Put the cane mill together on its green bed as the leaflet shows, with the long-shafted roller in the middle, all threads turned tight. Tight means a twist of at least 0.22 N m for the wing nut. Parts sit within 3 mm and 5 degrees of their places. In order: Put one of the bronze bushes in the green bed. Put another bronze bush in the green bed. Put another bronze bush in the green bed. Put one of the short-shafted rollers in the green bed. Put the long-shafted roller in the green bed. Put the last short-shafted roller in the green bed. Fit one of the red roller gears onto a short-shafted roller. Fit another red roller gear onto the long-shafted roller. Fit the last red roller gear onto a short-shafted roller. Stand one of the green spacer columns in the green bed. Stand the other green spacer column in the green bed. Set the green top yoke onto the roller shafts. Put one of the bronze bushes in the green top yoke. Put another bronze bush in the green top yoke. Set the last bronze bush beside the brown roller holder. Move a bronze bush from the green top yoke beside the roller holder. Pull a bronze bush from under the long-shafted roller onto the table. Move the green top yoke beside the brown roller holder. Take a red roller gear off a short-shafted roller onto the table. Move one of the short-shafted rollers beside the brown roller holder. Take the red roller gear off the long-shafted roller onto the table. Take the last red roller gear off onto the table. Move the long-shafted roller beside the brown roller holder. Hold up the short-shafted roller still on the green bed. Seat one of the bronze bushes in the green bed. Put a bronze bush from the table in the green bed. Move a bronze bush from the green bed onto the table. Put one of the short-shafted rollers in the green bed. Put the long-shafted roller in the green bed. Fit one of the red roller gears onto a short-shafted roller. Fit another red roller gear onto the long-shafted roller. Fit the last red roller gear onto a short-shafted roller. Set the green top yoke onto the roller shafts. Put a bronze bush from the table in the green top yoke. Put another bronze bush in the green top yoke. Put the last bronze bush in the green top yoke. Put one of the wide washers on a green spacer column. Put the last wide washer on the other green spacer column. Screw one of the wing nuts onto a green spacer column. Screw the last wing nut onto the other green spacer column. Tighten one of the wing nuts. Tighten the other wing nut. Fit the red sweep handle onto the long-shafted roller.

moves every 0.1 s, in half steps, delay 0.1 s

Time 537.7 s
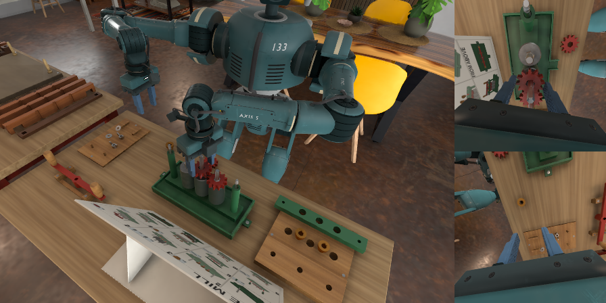C546 R436625418500600499447499415046e401582484 L484632362500600499574500567056e559581356

L500510500
L500508500
L500508500
L500508500
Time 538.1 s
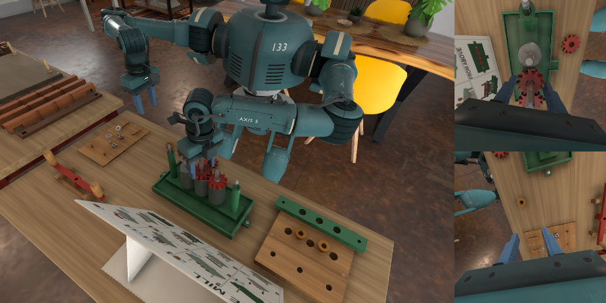C546 R436625418500600499447499415046e401582484 L484635362500600499574500567056e559582356

L500506500
L500504500500498500500
hold
hold
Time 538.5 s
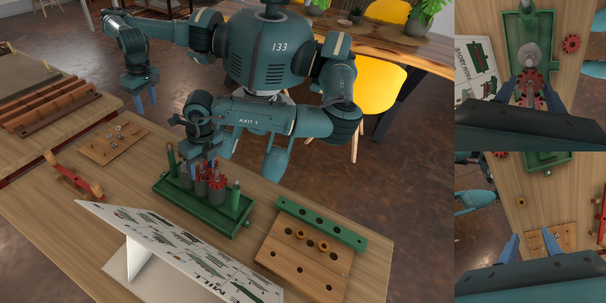C546 R436624419500600499447499415046e401582484 L484636362500600499574500567056e559583356

L500500500
hold
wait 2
R504492498500502500524 L500500500500500500512
R510486498500504500500 L500498500
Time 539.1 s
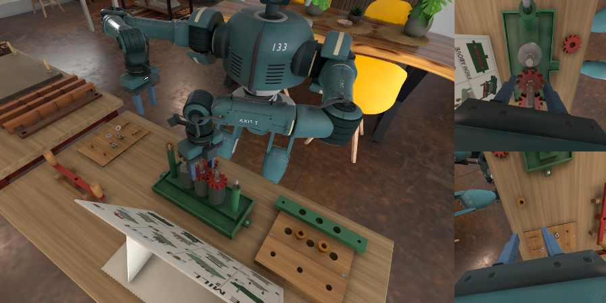C546 R436624418500600499447499415046e401582484 L484636362500600499574500568056e559583356

R520486493500506500500 L500490500
R530494489500510500500 L500476500
R539504485500514500500 L500454500
R549516480500516500500 L500436500
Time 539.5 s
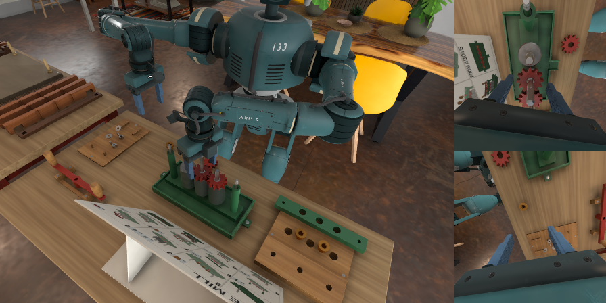C546 R441622417500600499442499419070e400581480 L484632362500600499574500568068e559582356

R559528478500518500500 L500432502
R567538474500522500500 L500436500
R573548471500524500500 L504452500
R579556469500524500500e517506403 L512468500
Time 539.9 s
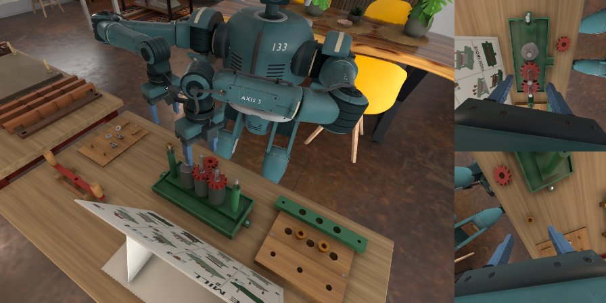C546 R454629411499600499430499428070e401580466 L484618362500600499574501568068e559575357

R581560469500524500500e521508403 L526480497
R579560469500524498500 L542484496
R577564471500524498500 L562488496e564494486
R575564471500524500500 L580490495e578494485
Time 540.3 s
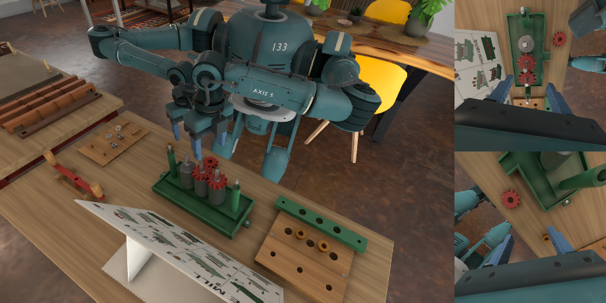C546 R471642405500600500419500442070e406583445 L491614361500600499574501568068e564573356

R571562473500524500500 L594492493500500500500e592496489
R563556476498522500500 L602494492
R545542482498516500500 L606494494
R528528489500510500500 L606496494
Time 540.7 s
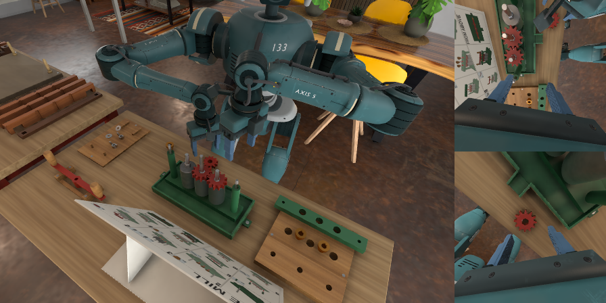C546 R486655399499600500410499456070e416591427 L512612360499600499574501568068e583572353

R514518494 L606498492
R506512498500502500500 L606500492
R502506500 L606500494
L606500494e599510538
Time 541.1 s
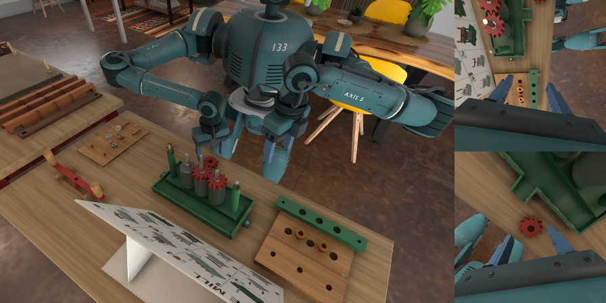C546 R489659398499600500409499460070e419594423 L535612358499600499574501568068e606575356

R500500500 L606502492e602508548
L604502492
L604502492
L606502492
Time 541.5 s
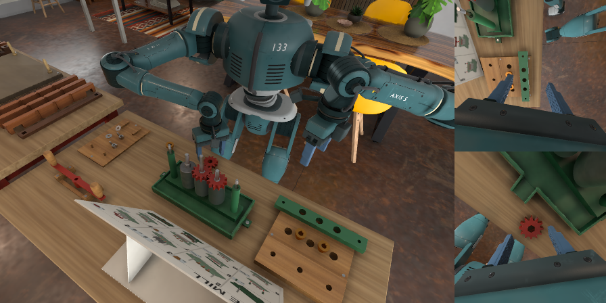C546 R489659398499600500409499460070e419594423 L558612357499600499574501568068e627578366

L606504492
L604506492
L598506494
L588506495
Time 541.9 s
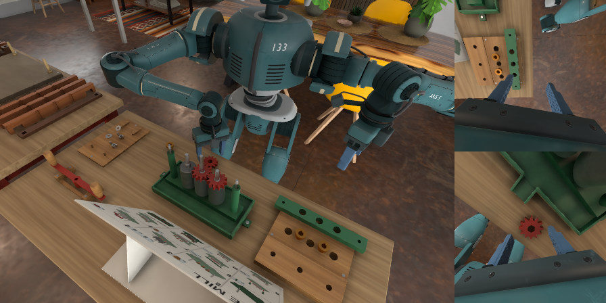C546 R489659398499600500409499459070e419594423 L583613355499600500574501568068e648583386

L566508496
L542508496
L524508497
L512508498
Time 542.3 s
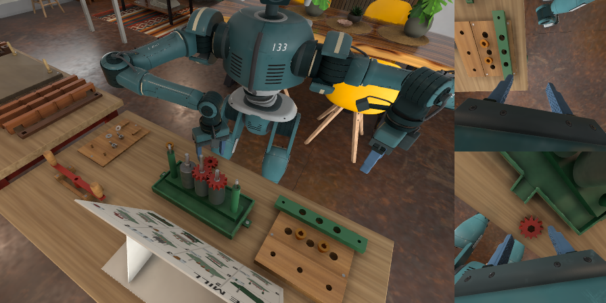C546 R489659398499600500409499460070e419594423 L593615354499600500574501567068e652584394

L504506500498500500500
hold
hold
hold
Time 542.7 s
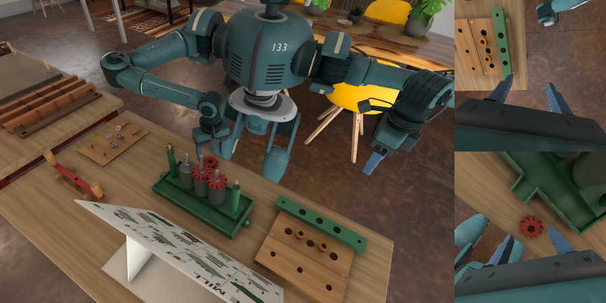C546 R489659398499600500409499460070e419594423 L594616354499600499574501567068e653584396

R500508500
R498518500
R498528498498498498500
R498534498
R498530500
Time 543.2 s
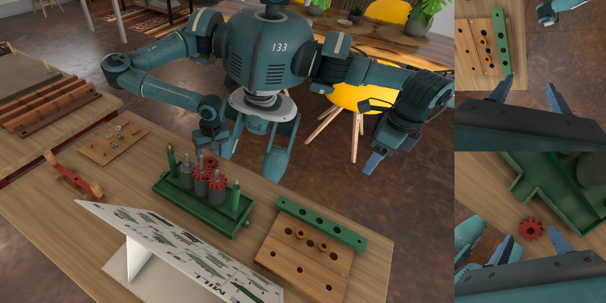C546 R488662398500600499409500459070e419596424 L594616354499600499574501567068e653584396

R500520500
R500512500
R500508500
hold
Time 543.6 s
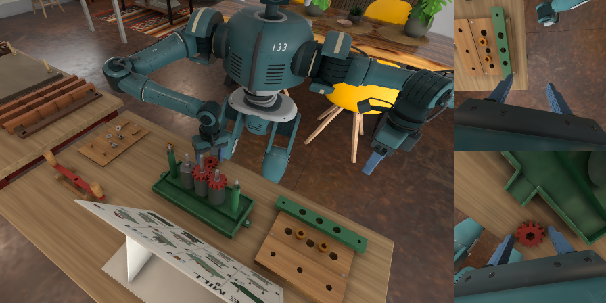C546 R488667398500600499409500459070e419599424 L594616354499600499574501567068e653584396

hold
R500500500500500500460
R500500500500500500460
R500500500500500500460
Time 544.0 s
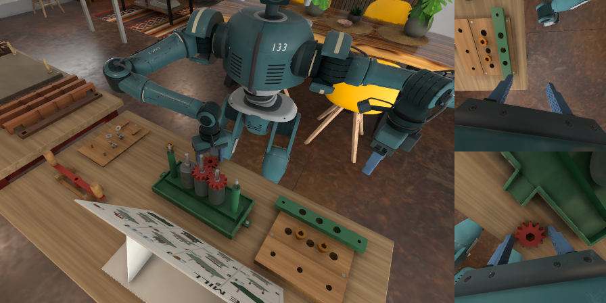C546 R488668398500600499409500459068e419599424 L594616354499600499574501567068e653584396

R500500500500500500460
R500500500500500500490
R500500500500500500490
R500500500500500500490
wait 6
R500500498
hold
hold
hold
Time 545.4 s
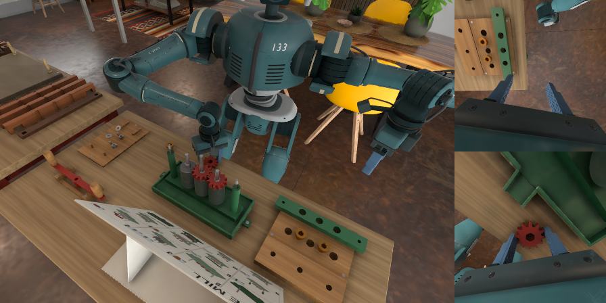C546 R488668397500600499409500459056e419599424 L594616354499600499574501567068e653584396

R500486500
R500468500
R500442498500498500500
R500420496e498452496
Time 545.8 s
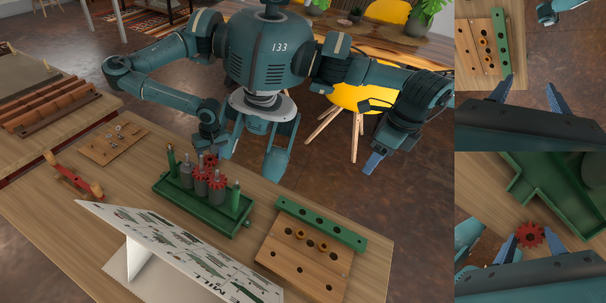C546 R488663397500600499409500459056e419598424 L594616354499600499574501567068e653584396

R498412494500498500500e496442498
R496414492500496500500e496448500
R496420490502494500500
R494426488502492500500
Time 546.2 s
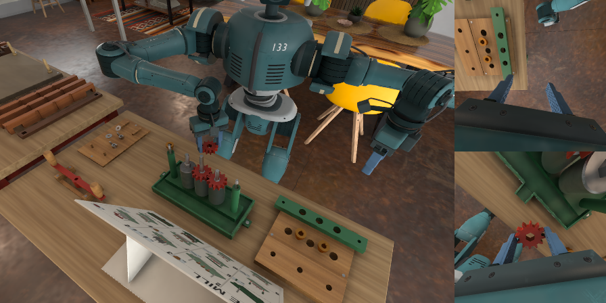C546 R488645396500600499410500456056e418587424 L594616354499600499574501567068e653584396

R491434484500490500500
R489442480500488502500
R489448474500486502500
R487452470500484500500
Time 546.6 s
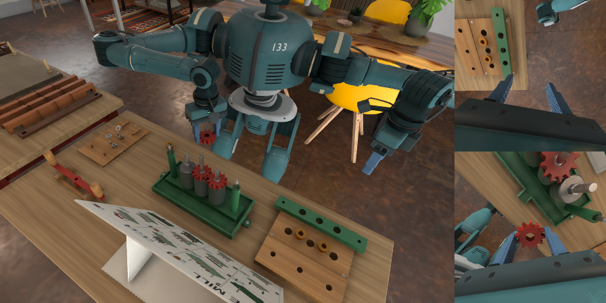C546 R486631393500600500414500449056e418580425 L594616354499600499574501567068e653584396

R483458467500482500500
R481464461500480500500
R476472453500476500500
R472478445500472500500
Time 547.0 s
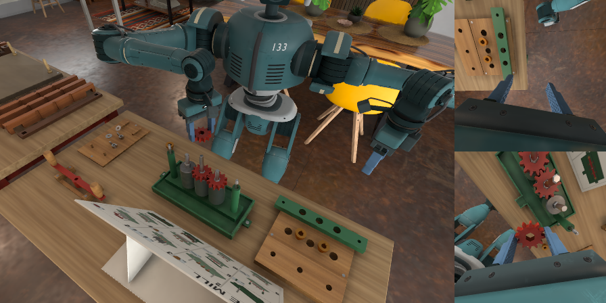C546 R482622385500600500422500437056e419576424 L594616354499600499574501567068e653584396

R470486439498468500500
R470492437498464500500
R472500447500468502500
R481508463500478502500
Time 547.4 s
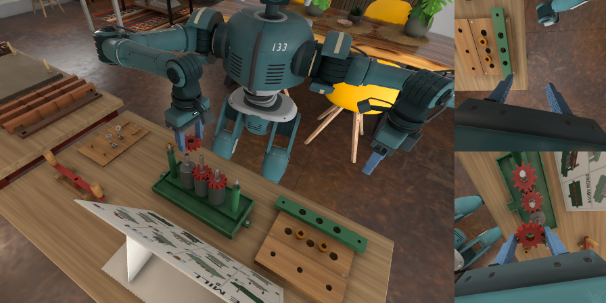C546 R475620372500600500440500420056e420576422 L594616354499600499574501567068e653584396

R489510480500488500500
R496510492498494500500
hold
hold
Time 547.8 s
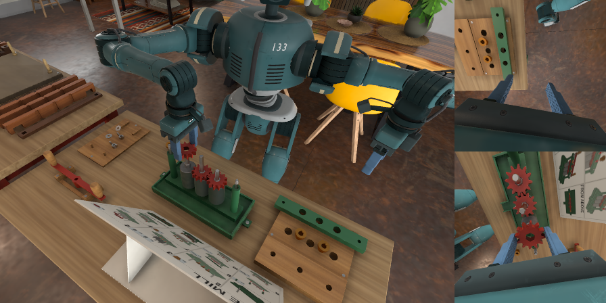C546 R473622368499600500447499415056e421577421 L594616354499600499574501567068e653584396

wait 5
R500502500
R500504502
R498508504
R498510502500500498500
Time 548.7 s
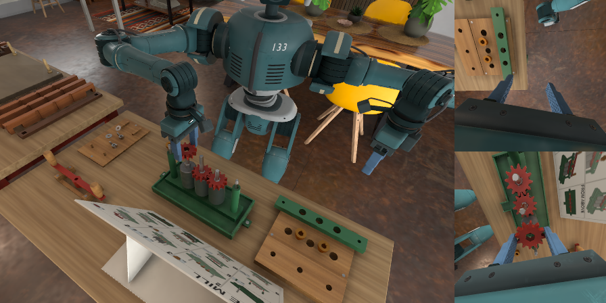C546 R474622368499600499447499415056e421578421 L594616354499600499574501567068e653584396

R500510500
R502510500
R502510500
R500510500
